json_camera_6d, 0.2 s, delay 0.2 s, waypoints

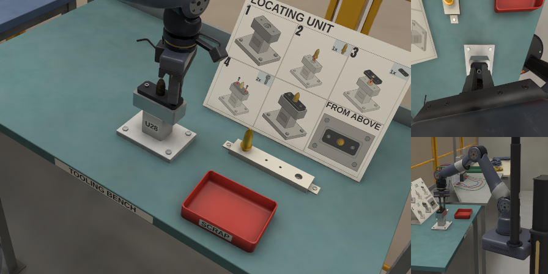R -64 -89 961, -13 73 67, -24 63 -74, 15. Base. Camera 723, 13 -73 -67
{"arm": {"position": [-0.064, -0.089, 0.961], "rotation": [0.961, 0.258, -0.095, -0.241, 0.627, -0.740], "gripper": 0.015}, "base": [0.000, 0.000, 0.000]}

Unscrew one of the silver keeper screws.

{"arm": {"position": [-0.064, -0.089, 0.962], "rotation": [0.343, 0.663, -0.666, -0.930, 0.140, -0.339], "gripper": 0.015}, "base": [0.001, 0.000, 0.000]}
